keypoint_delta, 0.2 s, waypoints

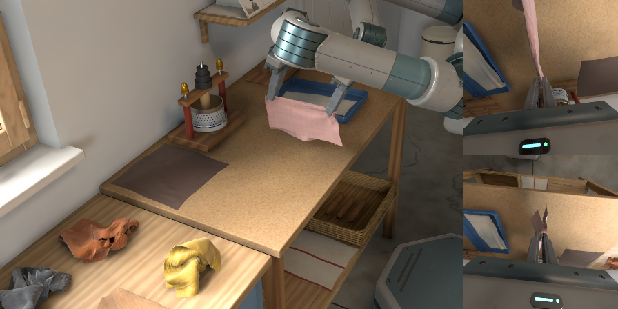R 231 821 1492, -33 91 24, -58 0 -81, 8. L 67 822 1611, -25 95 18, -59 0 -81, 9. Base. Camera 990, -4 54 84, 100 7 0

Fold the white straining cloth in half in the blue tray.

R499495499500501498505501505 L499494500503501503498501496 B500500500
